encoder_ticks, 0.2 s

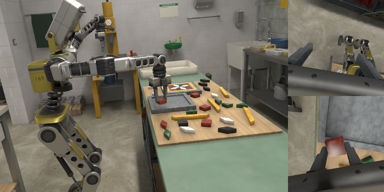R joints 96 32 -99 61 -83 87 -81, 573 -244 953, 0 0 -100, 94 34 0, 44. L joints 170 72 -129 115 -54 115 -137, 281 339 1179, 0 0 -100, 0 -100 0, 110. Torso joints 398. Base. Camera 351 -1455 1368, 10 95 -31, 99 -13 -8
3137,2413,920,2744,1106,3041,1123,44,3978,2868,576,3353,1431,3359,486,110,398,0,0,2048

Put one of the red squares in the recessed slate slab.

3133,2377,921,2726,1107,3033,1243,34,3978,2868,576,3353,1431,3359,486,110,398,0,0,2048
